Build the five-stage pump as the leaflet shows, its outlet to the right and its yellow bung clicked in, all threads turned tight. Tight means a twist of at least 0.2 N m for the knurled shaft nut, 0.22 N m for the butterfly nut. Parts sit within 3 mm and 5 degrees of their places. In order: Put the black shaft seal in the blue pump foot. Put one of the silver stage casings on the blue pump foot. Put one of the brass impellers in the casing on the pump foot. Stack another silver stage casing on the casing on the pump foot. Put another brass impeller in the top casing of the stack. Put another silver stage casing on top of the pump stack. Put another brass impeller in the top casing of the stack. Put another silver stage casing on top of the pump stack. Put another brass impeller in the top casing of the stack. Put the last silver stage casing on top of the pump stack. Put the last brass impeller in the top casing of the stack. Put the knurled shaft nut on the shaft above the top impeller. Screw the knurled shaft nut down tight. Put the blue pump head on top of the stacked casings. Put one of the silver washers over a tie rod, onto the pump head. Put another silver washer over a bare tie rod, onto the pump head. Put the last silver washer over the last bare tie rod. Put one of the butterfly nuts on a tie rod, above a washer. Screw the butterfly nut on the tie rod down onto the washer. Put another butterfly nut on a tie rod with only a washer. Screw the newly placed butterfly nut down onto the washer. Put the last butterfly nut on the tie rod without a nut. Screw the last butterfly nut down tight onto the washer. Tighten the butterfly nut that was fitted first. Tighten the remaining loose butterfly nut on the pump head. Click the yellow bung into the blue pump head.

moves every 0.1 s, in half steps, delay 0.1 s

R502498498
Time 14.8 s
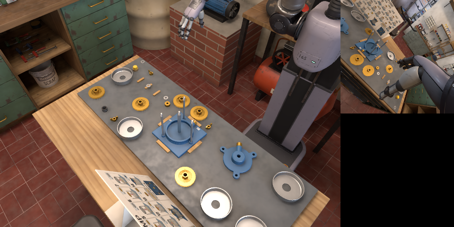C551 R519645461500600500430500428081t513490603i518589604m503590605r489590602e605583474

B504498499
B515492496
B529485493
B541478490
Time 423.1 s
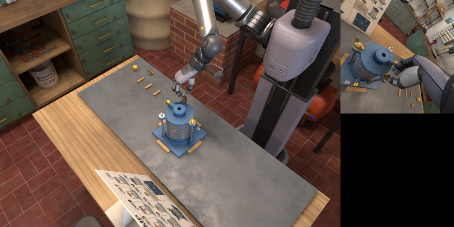C551 R508676412501600500407501463015t513525604i520554605m505553605r492534556e528611494

R502498498498362502500e482588574
R500498498498370502500
R500498498498374502500
R498496498498374502500
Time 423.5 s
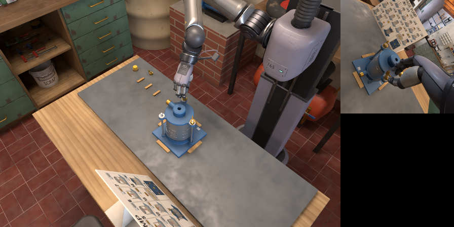C551 R509676412501600501466502406016t513525604i520554605m505554605r492534556e524626507

R500498498498368500500
R500498498498358500500
R502498496498350498500
R504496496496346498500
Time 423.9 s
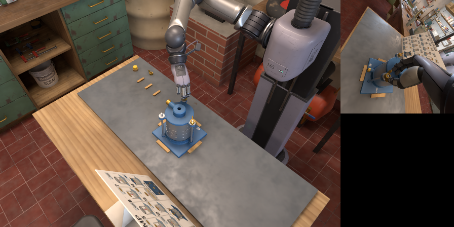C551 R508677412499600502527502404016t512525604i520554605m505554605r492534556e521629504

R506496496496346498500
R506496496496354498500
R504498496498392498500
R504498498
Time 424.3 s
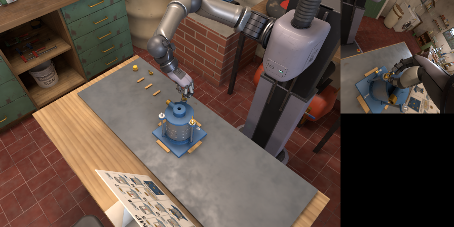C551 R508676412499600500589501454016t512525604i520554605m505554605r492534556e517629487

hold
R504498502500492500500
hold
hold
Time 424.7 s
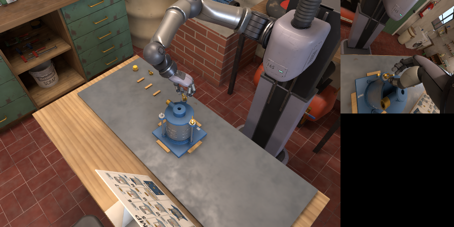C551 R508676412500600500598500480016t512525604i520554605m505554605r492534556e516629480

R502516498
R502530498500508500500
R502530500500546500500e496518542
R500522502500592502500
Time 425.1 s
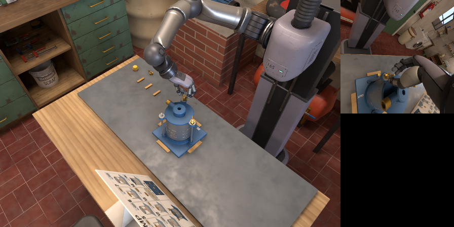C551 R509678412500600500598500480015t512525604i520554605m505553605r492534556e516630480

R496518502502628502500
R494516502502644500500m500504504
R496516504500648498500
R498516504498648496500m501505505
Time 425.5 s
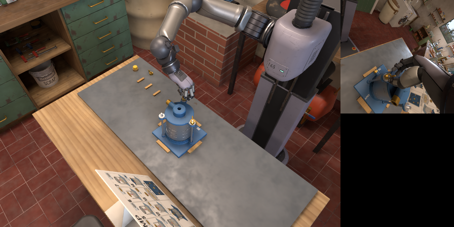C551 R509679411498600500572501431014t512525604i520554605m505551602r492534556e517630494

R500514502498640496500
R502498496494632498500
R506494496496626500500m500497500e534442516
R506494498496622500500m500496499e530436494
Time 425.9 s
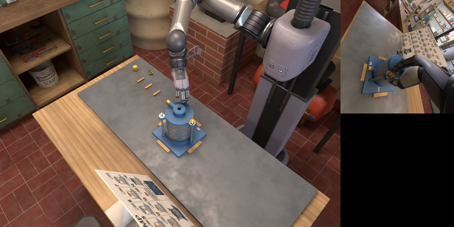C551 R508681412500600501494501400018t512525604i520554605m506558607r492534556e524625507

R504496498498624500500m500496498e516448476
R504496498498632502500t502500500m499495498
R504496498498640502500m499494497e510434418
R504494496498648504500t503500500m499493497
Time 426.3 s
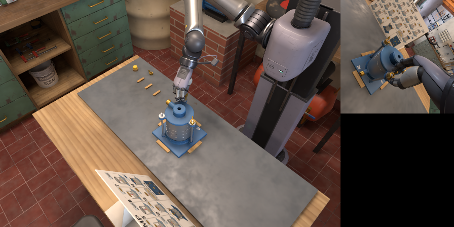C551 R508681412501600502440502420018t511525604i520554605m506558607r492534556e526618503

R504494496498652504500
R504494496498654504500m500493497e524444358
R506494496500648504500t504502500m500493497
R506482496500612504500m500493497
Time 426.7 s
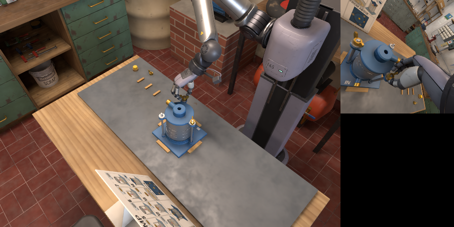C551 R508681413501600500400501498019t511523605i520554605m505556606r492534556e530606480

R508466494500562502500t505503500m500493497
R506466494500488502500e502496518
R506474494500424500500t505504499m500492497e488512574
R506490498502380500500m500496499e476534616
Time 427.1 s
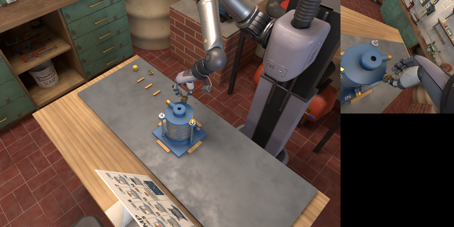C551 R508677412499600499404500526015t514525605i520554605m505551604r492534556e531604478

R504496502502358500500t499500500m500503502e472556636
R504498502502350500500t497499500m500505502
R504498500500350500500
R504498498498354502500e480594602
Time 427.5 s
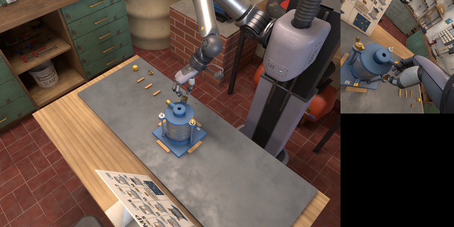C551 R508677412501600500407501463014t514526604i520554605m505551605r492534556e528610493

R502498498498362502500
R500498498498370502500
R498498498498374502500
R500498498498374502500
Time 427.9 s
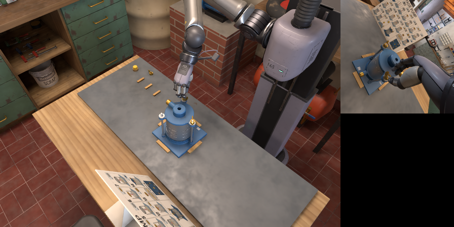C551 R509677412501600501459501409015t513525604i520554605m505553605r492534556e525623507

R500498498498368500500
R500498498498358500500
R502496496498350498500
R504496494496346498500
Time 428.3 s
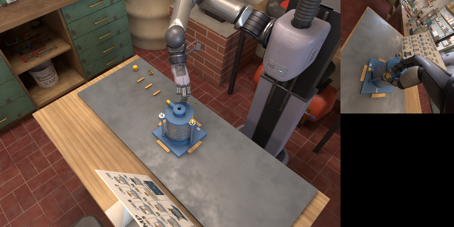C551 R508677413499600502536502407015t512525604i520554605m505553605r492534556e520629500

R504496494496346498500
R506498496496354498500e480506382
R504498498498392498500
hold
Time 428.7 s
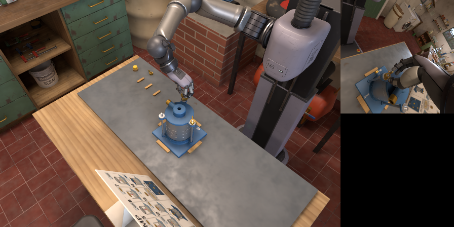C551 R508676412499600500589501454015t512525604i520554605m505553605r492534556e517629487

R504498500
R504498500500492500500
R504498500
hold
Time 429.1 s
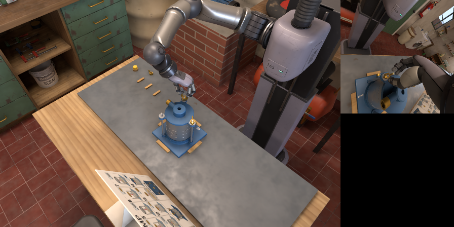C551 R508676412500600500598500480015t512525604i520554605m505553605r492534556e516630480

R502502500
R502516500
R502530500500508500500
R502530500500546500500
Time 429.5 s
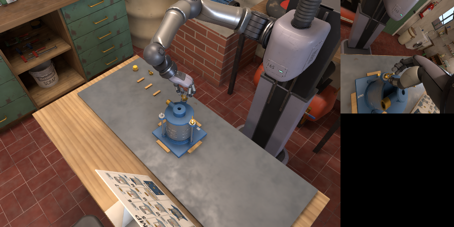C551 R509678412500600500598500479015t512525604i520554605m505553604r492534556e516630480

R500522500500590502500m500501501
R496518502502628502500e514508610
R494516502502644500500m500504504
R494516502500650498500m500505505
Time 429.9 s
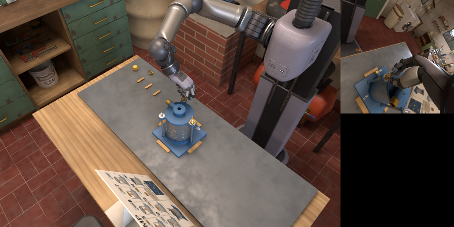C551 R509679412498600500579501439014t512525604i520554605m505551602r492534556e517630489

R496516502498648498500
R500516502498640498500m500505505
R500516502498632496500m500506506
R502516502498626496500
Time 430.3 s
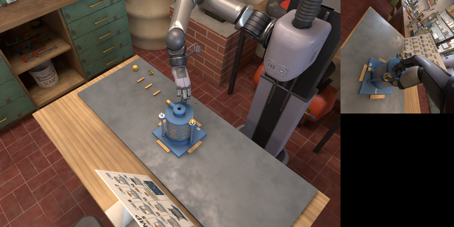C551 R508679412498600501512501401014t512525604i520554605m505551602r492534556e522629504

R502516502498622496500m501507506e530432494
R502518502500620498500m501508506e516446476
R502518502500628498500m501509506e508448450
R502518500500638498500t502499501m501509506e508440418
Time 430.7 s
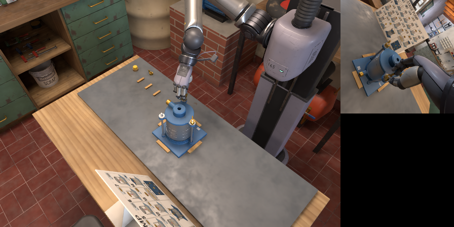C551 R508678412499600500449500414014t511526604i520554605m505552604r492534556e527619506

R502520500500648500500m500509506e512428386
R502520498500652500500e518430364
R502520498500654500500t503499500m500509506e520444352
R502520498500652500500m500510506e520464354
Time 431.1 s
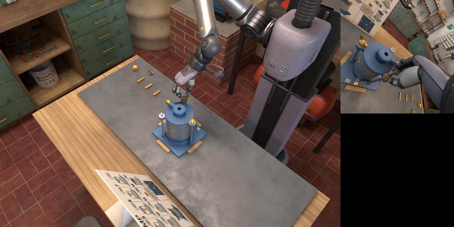C551 R508678412499600500403499476015t511525605i520554605m505552605r492534556e529609492

R504508498500616500500
R504492496t503501500
R502490496500496498500m500511505
R500492498500430498500t500501500e488512568
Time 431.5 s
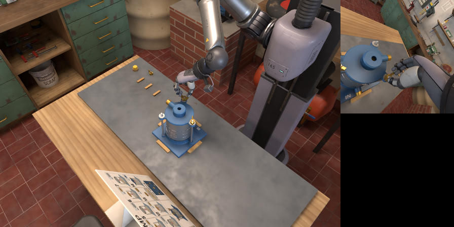C551 R509677412499600500405499532019t514525605i520554605m505558609r492534556e532603474

R500494502500382498500t499500500m500504500e478530614
R504494502500360500500m500494496
R506496502500352500500t499500500m500492496e472574640
R506498498500348500500m500494497
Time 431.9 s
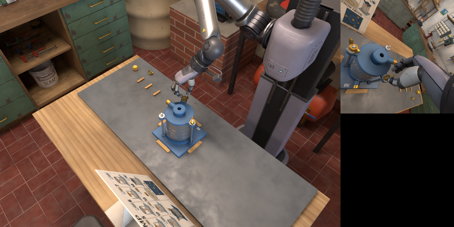C551 R508677412501600500403501475019t513525605i520554605m505558608r492534556e530606487

R504498498500354502500m500497498
R500498498498360502500
R500498498498368502500
R500498498498374502500
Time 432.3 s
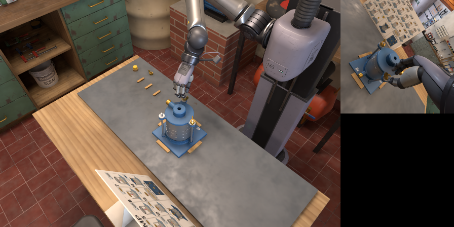C551 R509677412501600501449502414016t513525605i520554605m505554605r492534556e526620505

R500498498498376502500
R498498498498368500500
R500498498498360500500
R502498496496350498500
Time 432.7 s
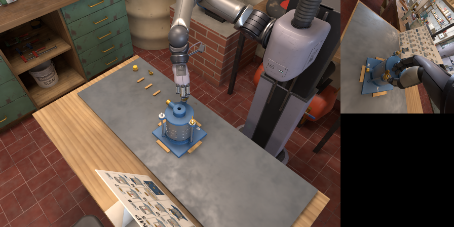C551 R508677412500600502515502401016t513525605i520554605m505554605r492534556e523628506

R504498496496346498500
R504498496496346498500
R504498496498350498500e478508378
R506496496498388498500
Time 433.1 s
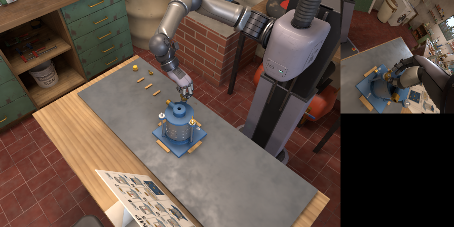C551 R508677412499600501588501453016t513525605i520554605m505554605r492534556e517629487

hold
R504498500500472498500
R502500502500490500500
hold
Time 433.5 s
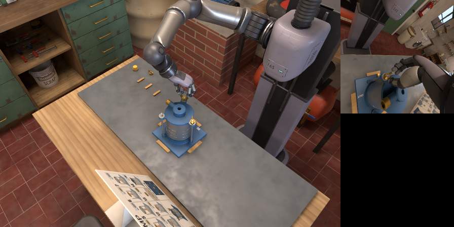C551 R508676412500600500598500480016t513525605i520554605m505554605r492534556e516630480

hold
hold
R502498500500546500500
R502498500500592502500
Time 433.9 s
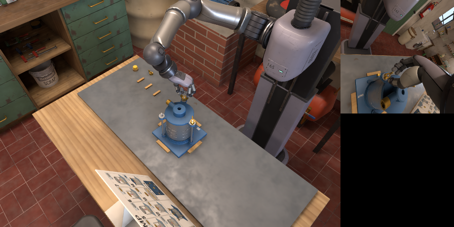C551 R508677412500600500597500476016t513525605i520554605m505554605r492534556e516630481

R502498502500630500500
R504498502498644500500
R506496500498650500500e530500612
R506496498496650500500
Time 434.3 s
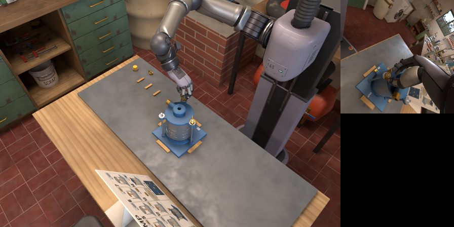C551 R508677412498600502556502417016t513525605i520554605m505554605r492534556e519629498

R506496496496642498500
R506496496494634498500e538458544
R506496496494628498500
R504496496496626500500e538420492
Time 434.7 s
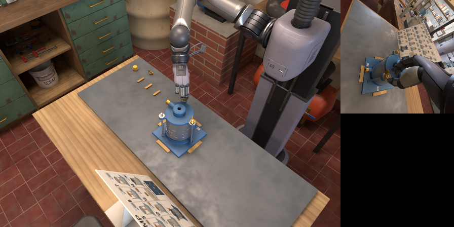C551 R508677412499600502493502400016t513525605i520554605m505554605r492534556e523627506

R502496498498630500500e526432470
R500498498498636502500e518432444
R498502498496632502500
R498516496496594504500
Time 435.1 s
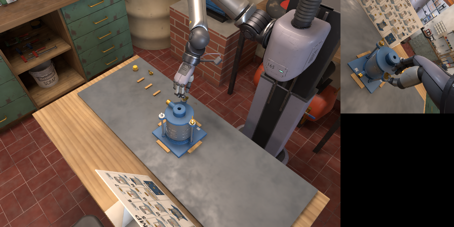C551 R509677412501600502424502435016t513525605i520554605m505554605r492534556e529613500

R500528496496566504500
R502526498498574502500e504472426
R500516500500602500500e512464398
R502506498500630500500
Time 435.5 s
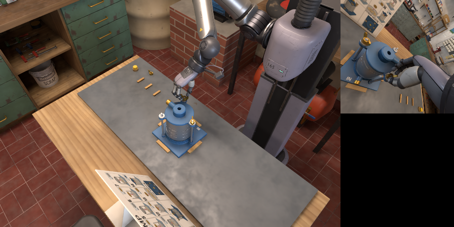C551 R508680412500600500406500467017t513525605i520554605m505554605r492534556e529609492

R504500496500642502500m500499500
R504500498500646502500
R504498498500646502500t501501500m500498500
R504498498500646502500m500497500e514514394
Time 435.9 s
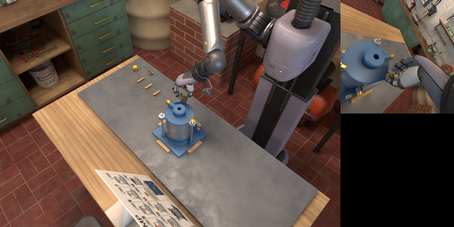C551 R508681412500600500413500549018t511524605i520554605m505555606r492534556e534603468

R506494496500634502500
R506480496500594500500
R504468498500538500500t502502499
R504470500500466500500m499496498e504484528
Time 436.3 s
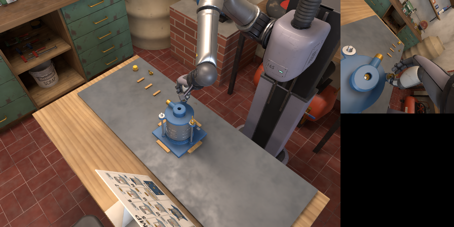C551 R508679412500600500454500589017t512525605i520554605m506555606r492534556e535605458

R504480502500408500500e500478562
R504490500500370500500t500499500m500499499e490482592
R502496500500354500500m500501500e478498614
R504498498500348500500m500502501
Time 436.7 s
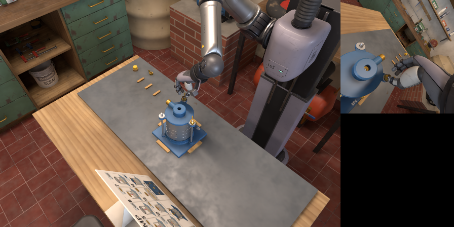C551 R508677412500600500419500558014t513526604i520554605m505552605r492534556e535602465

R504498498500348500500e468532640
R506498500500348502500
R506498500500348502500
R504498500500350502500e472586632
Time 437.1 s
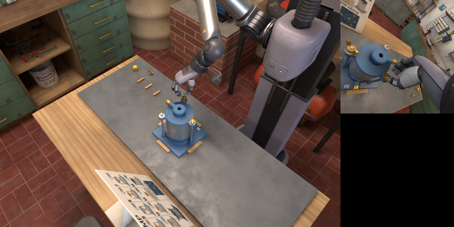C551 R508677412501600500405501470016t513525604i520554605m505554605r492534556e530608491

R504498498500354502500
R502498498498360502500
R500498498498366502500e476590558
R500498498498370502500
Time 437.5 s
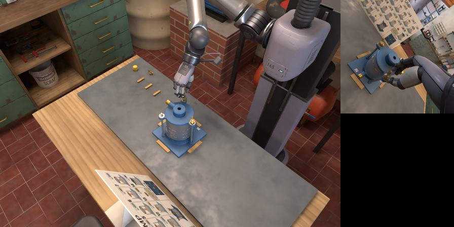C551 R509677412501600501445501416016t513525604i520554605m505554605r492534556e527618504

R498498498498372502500
R498498498498370500500
R500498498498362500500
R502498496496370500500
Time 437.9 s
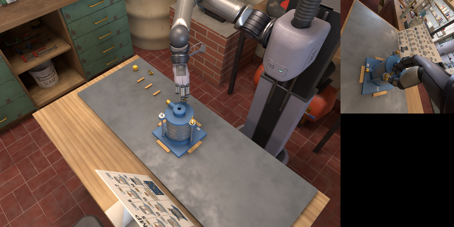C551 R508677412500600502512502401016t513525604i520554605m505554605r492534556e523628506

R504496496496408498500
R504496496496448498500
R504498498498480500500
R504498500
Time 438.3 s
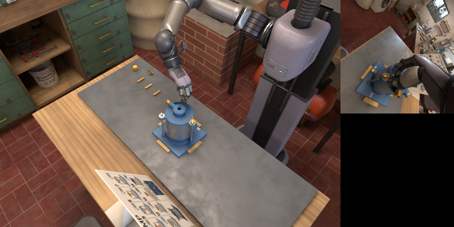C551 R508677412500600500557500418016t513525604i520554605m505554605r492534556e519630499

hold
hold
R502516500
R502530500500508500500e498516508
R502532500500546500500e506514530
